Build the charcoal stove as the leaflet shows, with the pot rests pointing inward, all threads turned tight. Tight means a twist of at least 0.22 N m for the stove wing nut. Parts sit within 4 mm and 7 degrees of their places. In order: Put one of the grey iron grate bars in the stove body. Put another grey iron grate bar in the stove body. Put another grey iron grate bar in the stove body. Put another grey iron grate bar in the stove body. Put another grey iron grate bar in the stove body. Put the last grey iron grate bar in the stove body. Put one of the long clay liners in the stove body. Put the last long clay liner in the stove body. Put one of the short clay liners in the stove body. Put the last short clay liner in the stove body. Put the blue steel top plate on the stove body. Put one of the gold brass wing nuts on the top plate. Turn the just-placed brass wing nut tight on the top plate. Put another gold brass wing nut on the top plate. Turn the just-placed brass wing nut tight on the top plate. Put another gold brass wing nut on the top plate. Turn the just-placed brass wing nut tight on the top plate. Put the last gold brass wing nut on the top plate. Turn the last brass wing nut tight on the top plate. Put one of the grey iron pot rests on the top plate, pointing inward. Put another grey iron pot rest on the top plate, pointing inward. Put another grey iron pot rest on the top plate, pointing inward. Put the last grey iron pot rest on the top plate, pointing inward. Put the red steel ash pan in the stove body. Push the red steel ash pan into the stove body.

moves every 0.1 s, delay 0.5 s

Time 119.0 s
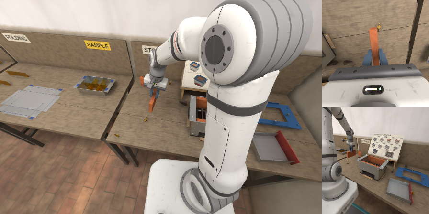C551 R495619368486599503403486522020e532513289

R547480488
R546480487500500500500
R546482487
R548485488501499500500
R548493489
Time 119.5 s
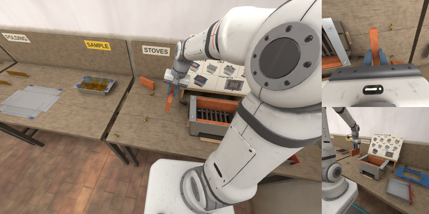C551 R519608361483598503403482519020e539510275

R547502490500500500500
R539508492
R527508495
R514506497
R506504499
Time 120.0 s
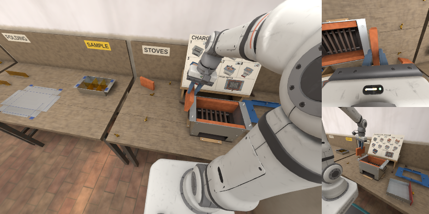C551 R540600355482598503403482519020e541510267

R502503500
hold
hold
hold
R496504500
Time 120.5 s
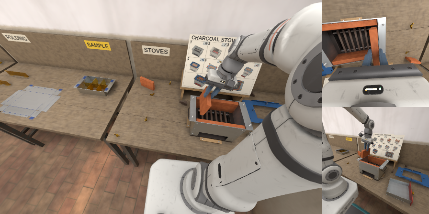C551 R557603351482598503403482519020e542510268

R493511500
R493520500
R496527500
R497532500
R497532500
R498527500
